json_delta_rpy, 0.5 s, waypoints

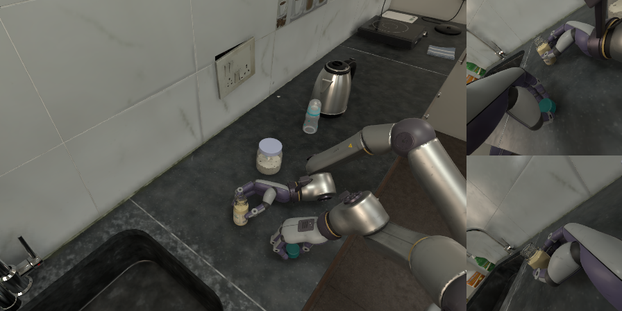R 634 -211 900, 34 92 -21, 94 -35 1, 35, tips 18 25 137, 25 76 138, 5 76 138, -14 74 134. L 462 -172 882, 0 0 -100, -97 -23 0, 30, tips 17 -28 136, 25 -74 138, 5 -75 138, -13 -69 134. Camera 413 276 1618, 33 -65 -69, -89 -46 0

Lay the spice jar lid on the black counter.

{"right": {"position": {"x": -0.7, "y": 0.4, "z": -2.4}, "rotation": {"roll": -0.2, "pitch": 0.1, "yaw": -0.6}, "grip": 0.20, "thumb": {"thumb_x": 2.7, "thumb_y": 42.1, "thumb_z": -16.1}, "index": {"index_x": -1.9, "index_y": -24.6, "index_z": -8.2}, "middle": {"middle_x": 0.0, "middle_y": -14.4, "middle_z": -5.0}, "ring": {"ring_x": 0.0, "ring_y": -3.7, "ring_z": -1.4}}, "left": {"position": {"x": 0.6, "y": 1.2, "z": -15.3}, "rotation": {"roll": -0.1, "pitch": 0.0, "yaw": 0.1}, "grip": 0.14, "thumb": {"thumb_x": 3.4, "thumb_y": -34.2, "thumb_z": -13.0}, "index": {"index_x": -2.0, "index_y": 21.4, "index_z": -7.0}, "middle": {"middle_x": 0.0, "middle_y": 14.0, "middle_z": -5.6}, "ring": {"ring_x": -0.2, "ring_y": 0.1, "ring_z": 0.0}}}
